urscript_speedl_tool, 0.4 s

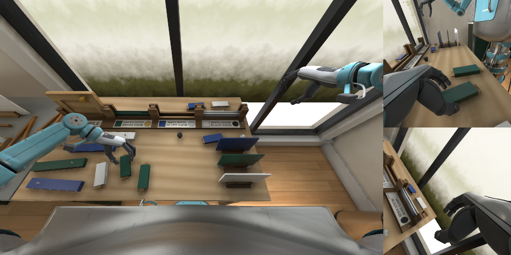R 344 310 351, -7 98 19, -37 -21 91, 48, tips 15 15 124, 23 78 125, 6 79 126. L -298 544 196, 17 85 -50, -95 0 -32, 48, tips 15 -16 124, 24 -78 125, 6 -78 125. Base. Head 0 56. Camera 571, 0 83 56, 100 0 0

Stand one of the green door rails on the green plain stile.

speedl(in_tool([0.000, 0.000, 0.000, 0.00, 0.00, 0.00]), a=5) # right
rq_move(127) # right
set_thumb([0.000, 0.000, 0.000]) # right
set_index([0.000, 0.000, 0.000]) # right
set_middle([0.000, 0.000, 0.000]) # right
speedl(in_tool([-0.011, -0.001, 0.014, 0.00, 0.00, 0.00]), a=5) # left
rq_move(172) # left
set_thumb([0.000, -0.015, 0.000]) # left
set_index([0.000, 0.016, 0.000]) # left
set_middle([0.000, 0.016, 0.000]) # left
set_base([0.000, 0.000, 0.000])
set_head([0.00, 0.00])
